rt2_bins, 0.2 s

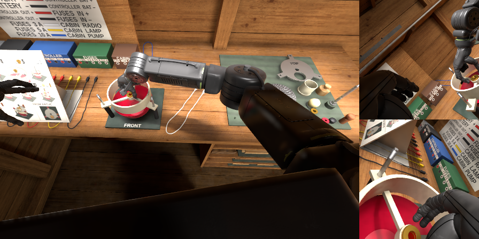R 560 132 942, 0 0 -100, 73 69 0, 41, tips 13 13 105, 20 65 105, 5 67 105, -8 35 51, -18 34 47. L 419 362 1101, 37 -21 -91, -79 45 -42, 81, tips 13 10 103, 18 -89 104, 3 -90 105, -11 -90 102, -24 -88 86. Base. Camera 119 -7 1445, 49 -8 -87, -15 -99 0

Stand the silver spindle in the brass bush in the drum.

0 128 128 128 128 128 128 122 128 128 128 128 128 128 128 127 128 128 128 129 128 128 129 128 128 128 128 128 128 0 128 128 128 128 128 128 128 128 128 128 128 128 128 128 128 128 128 128
